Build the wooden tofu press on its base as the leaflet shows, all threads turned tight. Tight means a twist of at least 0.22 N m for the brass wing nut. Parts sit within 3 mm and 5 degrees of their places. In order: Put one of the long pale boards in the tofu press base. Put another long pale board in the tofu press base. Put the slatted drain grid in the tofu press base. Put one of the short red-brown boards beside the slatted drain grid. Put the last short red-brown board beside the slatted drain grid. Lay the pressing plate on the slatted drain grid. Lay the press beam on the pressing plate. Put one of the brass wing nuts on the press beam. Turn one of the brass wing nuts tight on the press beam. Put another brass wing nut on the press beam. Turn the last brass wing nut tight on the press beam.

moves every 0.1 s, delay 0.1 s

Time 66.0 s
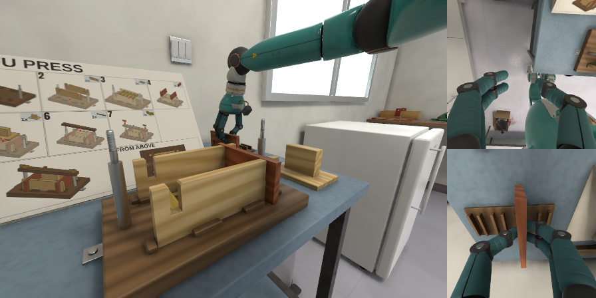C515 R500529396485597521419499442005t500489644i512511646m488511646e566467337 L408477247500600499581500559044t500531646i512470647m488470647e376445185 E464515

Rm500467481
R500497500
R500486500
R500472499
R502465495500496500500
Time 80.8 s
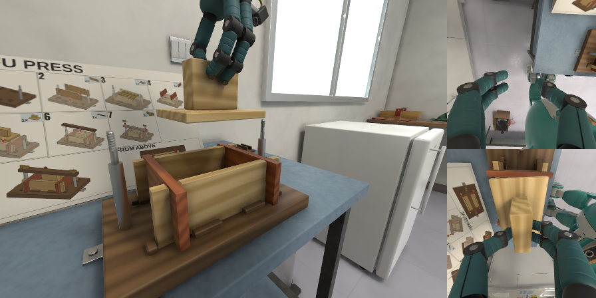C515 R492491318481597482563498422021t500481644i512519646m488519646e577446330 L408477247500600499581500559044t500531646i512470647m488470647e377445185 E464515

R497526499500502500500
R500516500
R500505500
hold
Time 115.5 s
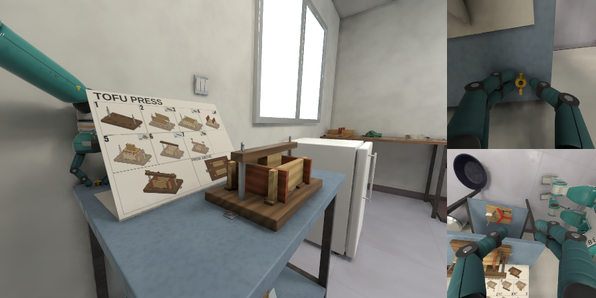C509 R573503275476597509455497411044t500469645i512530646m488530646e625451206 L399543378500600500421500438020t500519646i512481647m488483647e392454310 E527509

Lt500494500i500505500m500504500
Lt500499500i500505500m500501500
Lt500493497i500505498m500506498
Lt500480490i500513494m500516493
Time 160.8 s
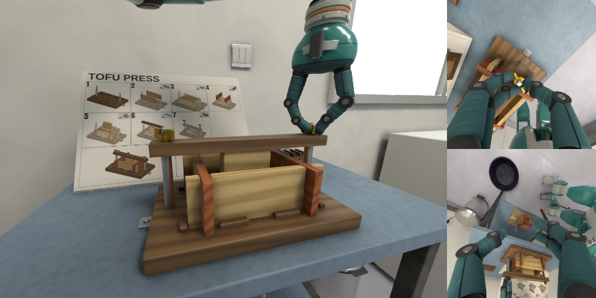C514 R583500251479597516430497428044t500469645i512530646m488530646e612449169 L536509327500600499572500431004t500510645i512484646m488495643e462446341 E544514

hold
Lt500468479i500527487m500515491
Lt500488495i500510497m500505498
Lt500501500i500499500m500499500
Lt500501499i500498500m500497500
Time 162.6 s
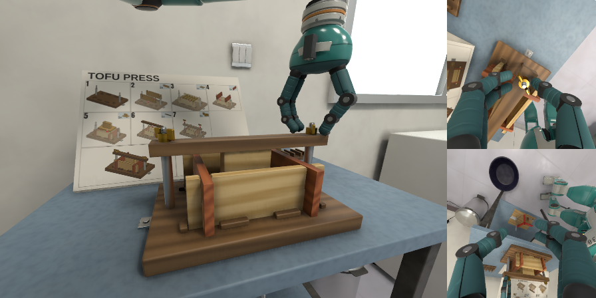C514 R583500251479597515430497428044t500469645i512530646m488530646e612448169 L535509329500600500568500426030t500525646i512477646m488477647e461446341 E544514

L496470499t500504500i500496500m500496500e495486497
L484464498t500512500i500487500m500487500e483482496
L470467496t500514500i500485500m500486500e472484497
L457478495i500489500m500489500e461491498
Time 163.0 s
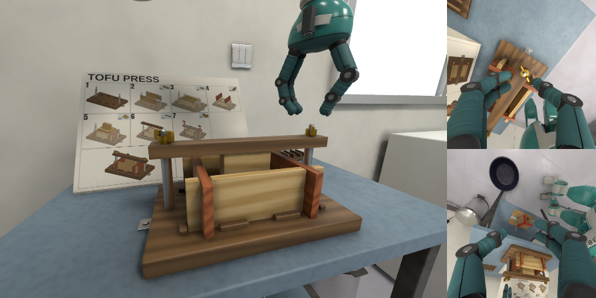C514 R583501251479597516430497428044t500469645i512530646m488530646e612449169 L532499329501600500568500426038t500529646i512473647m488473647e458442340 E544514

L452483495e454494497
L454488495e455496495
L463491495
L479496497
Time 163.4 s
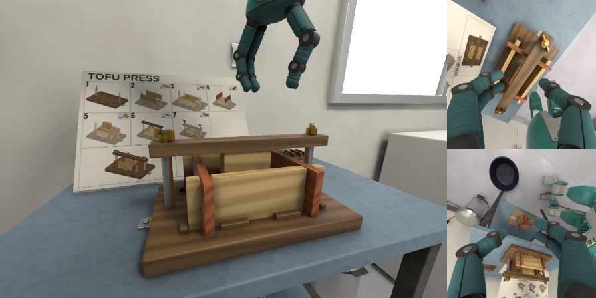C514 R583500251479597516430497428044t500469645i512530646m488530646e612448169 L513490326501600501568500426059t500538646i512463646m488462647e439438338 E544514

hold
hold
hold
hold
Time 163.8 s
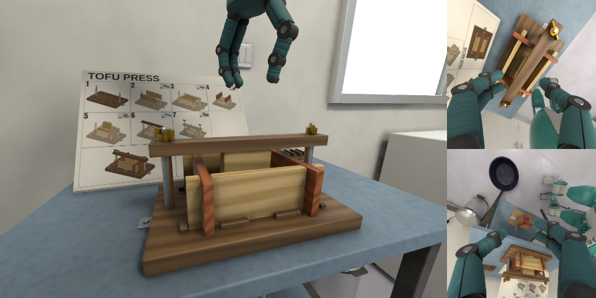C514 R583500251479597515430497428044t500469645i512530646m488530646e612449169 L508489326500600500568500426059t500539646i512462646m488462647e434438338 E544514

hold
hold
hold
hold
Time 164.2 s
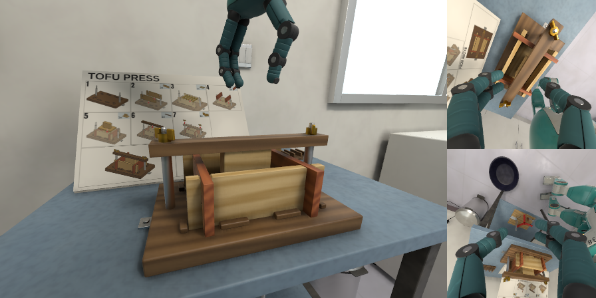C514 R583500251479597515430497428044t500469645i512530646m488530646e612449169 L508489326500600500568500426059t500539646i512462646m488462647e434438338 E544514

hold
hold
hold
hold
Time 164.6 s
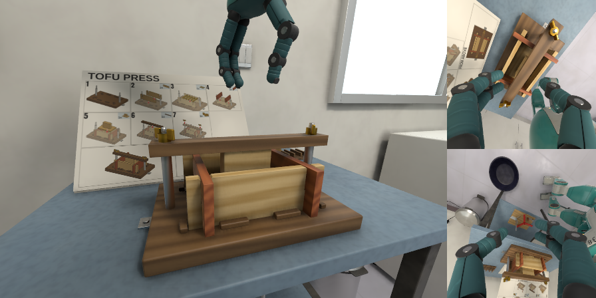C514 R583500251479597515430497428044t500469645i512530646m488530646e612449169 L508489326500600500568500426059t500539646i512462646m488462647e434438338 E544514

done
